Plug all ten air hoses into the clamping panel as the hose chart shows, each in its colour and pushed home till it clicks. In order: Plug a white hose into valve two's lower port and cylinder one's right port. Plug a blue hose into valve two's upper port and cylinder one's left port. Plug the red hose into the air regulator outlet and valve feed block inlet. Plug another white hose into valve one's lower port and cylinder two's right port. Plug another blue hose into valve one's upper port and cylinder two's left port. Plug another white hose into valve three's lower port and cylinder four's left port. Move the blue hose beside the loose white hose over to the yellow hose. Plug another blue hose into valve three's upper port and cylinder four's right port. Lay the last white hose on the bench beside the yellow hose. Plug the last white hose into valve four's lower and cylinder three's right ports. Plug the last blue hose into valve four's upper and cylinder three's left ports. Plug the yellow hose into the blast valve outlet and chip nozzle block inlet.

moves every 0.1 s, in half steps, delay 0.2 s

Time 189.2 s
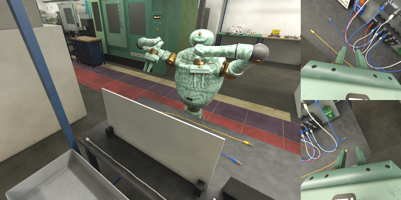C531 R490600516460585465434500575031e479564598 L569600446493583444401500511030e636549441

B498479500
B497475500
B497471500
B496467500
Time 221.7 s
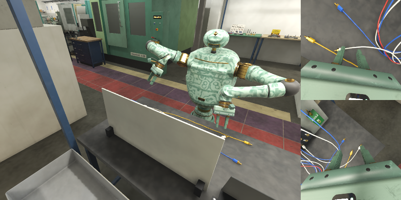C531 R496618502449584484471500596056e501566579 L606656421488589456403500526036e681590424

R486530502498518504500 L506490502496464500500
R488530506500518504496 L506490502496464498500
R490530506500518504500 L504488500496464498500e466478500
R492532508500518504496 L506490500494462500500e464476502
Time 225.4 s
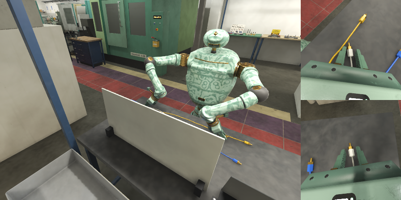C531 R486676512441576527542500591032e498593553 L616675419562577485477500403029e648601426

hold
hold
hold
R500502502500500500468 L500500502500500500491
L500500502500500500491
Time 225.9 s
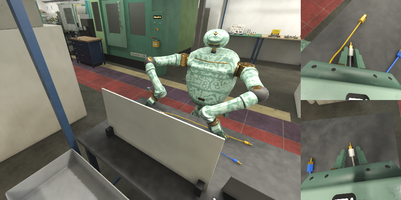C531 R486676512441576527542500591032e498593553 L616675419562577485477500403019e648601426

R500502498 L500500500500500500492
L500500500500500500492
R500502500498500498500 L500500500500500500492
hold
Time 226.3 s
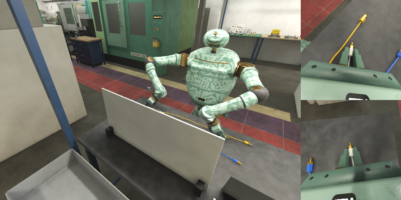C531 R487676512441576528542500591015e498593552 L616675420562577485477500403015e648601426

hold
hold
hold
R500494498 L500478502
R502482498 L496454504
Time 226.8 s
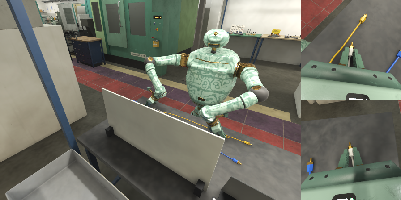C531 R487676512442576527542500591015e498593553 L616675420562577485477500403015e648601426

R502470500 L492428508
R504464502 L490410512500504500500
R506458500 L480404516500512500500
R506452500 L468406520500522498500
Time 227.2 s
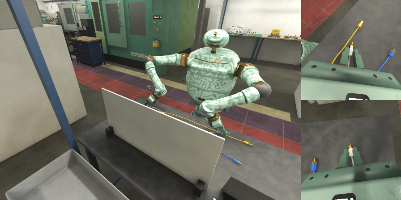C531 R487670512442577526542500591015e498590554 L615661421561577484475500403015e648590426

R506448500 L460408524500530498500
R506444498 L456412526500534500500e472434524
R508442496502498500500 L454422526500536500500e474444526
R508444496502496502500e504470508 L454430526500536498500e472450528
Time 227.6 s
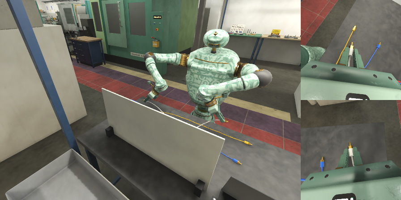C531 R488659511442577526542500591015e498582556 L606641426557577471455500411015e644575430

R508444494500494502500 L454440526500536500500e472452530
R506446494500494500500 L454450526500536500500e476460528
R508442494500494500500 L454456526500536500500
R508444494500494500500 L456464526500536500500
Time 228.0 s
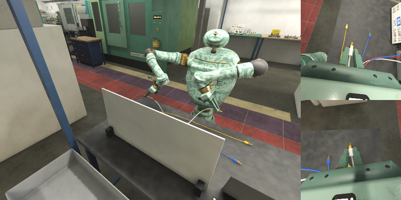C531 R490647510441577524538500592015e499575558 L596628432547577457432500426015e638564436

R508444492500494500500 L456470526500536500500
R510444492500494500500 L454474526500536500500
R512446490502492500500 L454478524500536500500
R512446488502490500500 L456480526500536500500
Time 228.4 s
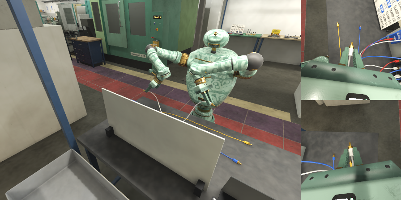C531 R491635508440577521534500594015e501568560 L586621438534577445415500448015e633559442

R514446486500488500500 L456482526500536502500
R516448484500486500500 L456484524500536502500
R518452482500484500500 L454488524500536500500e488500508
R520456478500482500500 L454488526500536500500e488504506
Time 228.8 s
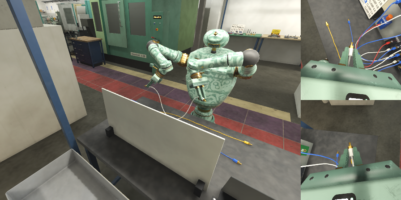C531 R494623505438577516525500597015e504561561 L577617443517577438404500473015e630556446

R522464478500482500500 L456488526500536500500
R524470478500482500500 L456488524500536500500
R522474478500482500500 L456488524500536500500
R522478478500482500500 L456490526500536502500
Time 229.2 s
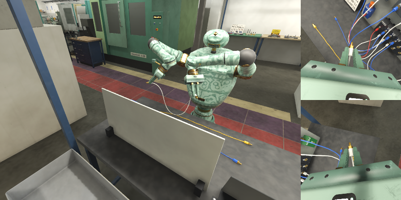C531 R498616500436577508513500599015e506558560 L568615448503577436400500497015e628556447

R520482480500484500500 L454490526500538502500
R516484484500486500500 L456490524500536500500
R512486488498488500500 L460490522500532500500
R510490492498492500500 L466490518500526500500
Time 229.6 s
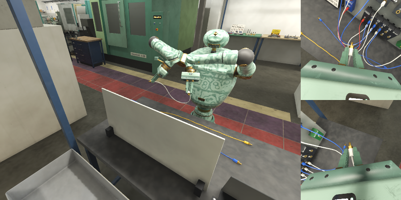C531 R502611495436577500499500600015e508554559 L557612455483577438404500527015e626556449

R506494496500496500500 L482494510500516502500
hold
hold
hold
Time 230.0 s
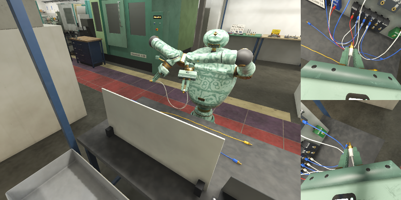C531 R504610494436577497495500600015e508554559 L552611457474576441408500540015e626557449

hold
hold
hold
hold
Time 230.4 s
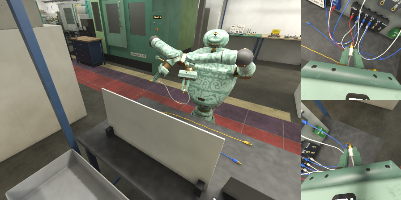C531 R504610494436577497495500600015e508554559 L552611457474576441408500539015e626557449

hold
hold
hold
hold
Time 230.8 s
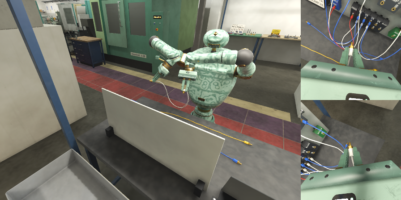C531 R504610494436577497495500600015e508554559 L552611457474576441408500539015e626557449

hold
hold
hold
hold
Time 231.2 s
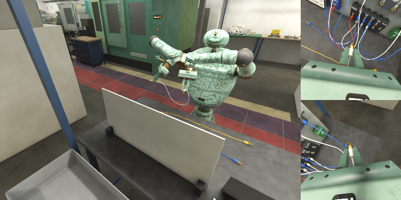C531 R504610494436577497495500600015e508554559 L552611457474576441408500539015e626557449

hold
hold
hold
B503498500
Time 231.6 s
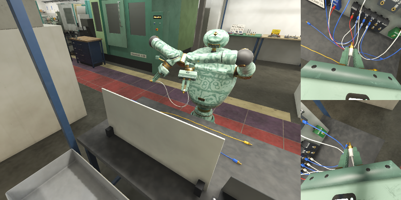C531 R504610494436577497495500600015e508554559 L552611457474576441408500539015e626557449

B507494500
B512490500
L496500500500500498500 B516486500
B518484500
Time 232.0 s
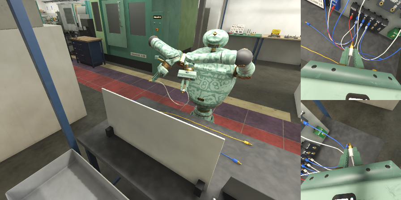C531 R500610493436577497495500600015e505554558 L549611456474576441408499539015e622557448

B520482500
B523480500
B524480500
B523480500
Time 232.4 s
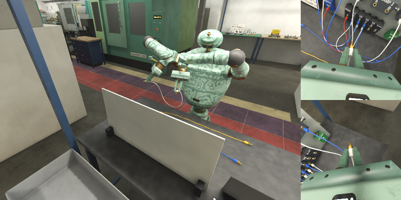C531 R490610491436577497495500600015e497554557 L539611454475576441408500539015e614557446

B522481500
B520483501
B517485501
B513488500
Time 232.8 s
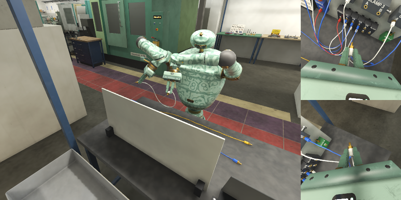C531 R476610488436577497495500600015e481554553 L525611451475577441408500539015e598557443

B509492500
B505496500
L504498502
hold
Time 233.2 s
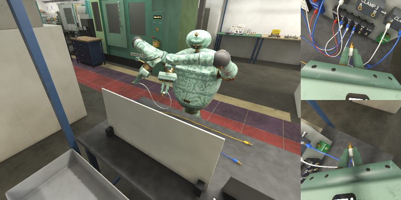C531 R470610487436577497495500600015e475554552 L519611450475577441408500539015e593557442

hold
hold
hold
hold
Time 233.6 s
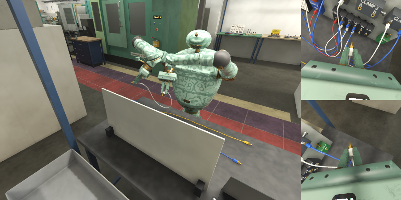C531 R471610487436577497495500600015e475554552 L519611450475577441408500539015e592557442

hold
hold
hold
hold
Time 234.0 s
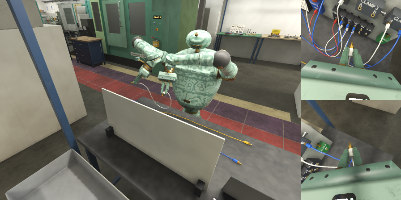C531 R471610487436577497495500600015e475554552 L519611450475577441408500539015e593557442

hold
hold
R500500496500498500500 L494520492500504500500
R498500490500494500500 L484542482500508500500
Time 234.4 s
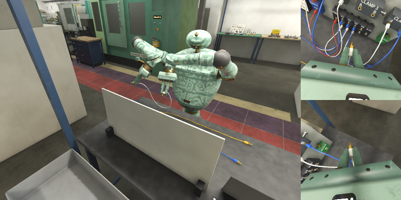C531 R471610487436577497495500600015e475554552 L519611450475577441408500539015e593557442

R496500484500490500500 L476566470500512500500
R496500482500490500500 L470580464500516500500
R496500478500488500500 L466590460500518500500
R496500476500486500500 L464592460500520502500
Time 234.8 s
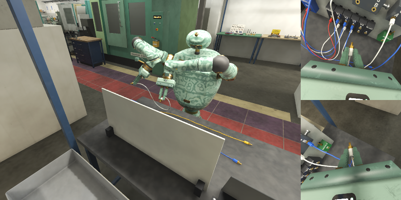C531 R470610483436577493489500599015e475555551 L514625444470577443412501547015e591566438

R494502476498486500500 L462592458500518502500e492580478
R494502476498488500500 L462592458500516500500
R496500478500488500500 L460590454500512500500
R496500480500488500500 L458584452500508502500e480560506
